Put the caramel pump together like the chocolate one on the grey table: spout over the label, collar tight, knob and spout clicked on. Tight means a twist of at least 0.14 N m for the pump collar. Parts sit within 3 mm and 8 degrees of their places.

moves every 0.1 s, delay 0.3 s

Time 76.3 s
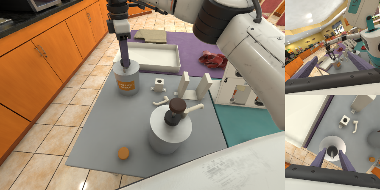C551 R479574362500600500527500404054e538517316 L396502265577510563558531424128e370560193 E483550

R500500500500500500460
hold
R500500500500500500490
R500500500500500500490
R500501500500500500490
R500504500
R500507500
R500510500
R500511500499501500500
R500511500499502500500
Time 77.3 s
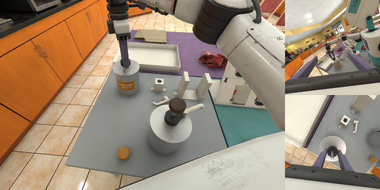C551 R479575362500600500527500404045e538517316 L396502265577510563558531424128e370560194 E483550

R500511500499504499500
R500511500499504499500
R500511500499504500500
R500510500499504500500
R500510500499504500500
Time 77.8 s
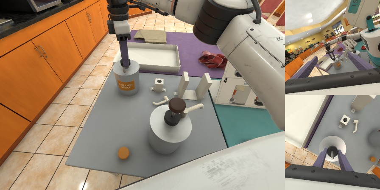C551 R479575362500600501525501403045e538518317 L396502265577510563558531424128e370560194 E483550

hold
hold
R500509500499503499500
R500510500499505499500
R500510500499505500500
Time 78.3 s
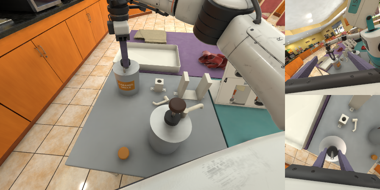C551 R479575362499600501520501402045e539518317 L396502265577510563558531424128e370560194 E483550

R500509500499505500500
hold
hold
R501506500
R501504500
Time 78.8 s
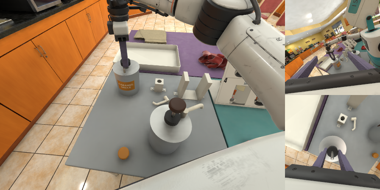C551 R479575362499600500515500401045e538518317 L396502265577510563558531424128e370560194 E483550

R500502500
R500500500500502500510
R501499500500501500509
hold
hold
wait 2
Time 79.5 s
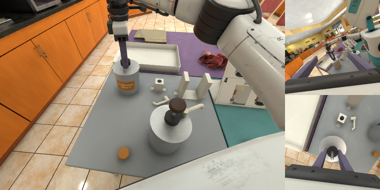C551 R479575362500600500513500401045e539518316 L396502265577510563558531424128e370559193 E483550

hold
hold
R500488500 L506510504499500501460
R500474500500500500480 L513522509497500503460
R501462498500498499500 L519533513496501505460
R504458496500495499500 L524540515495501506460
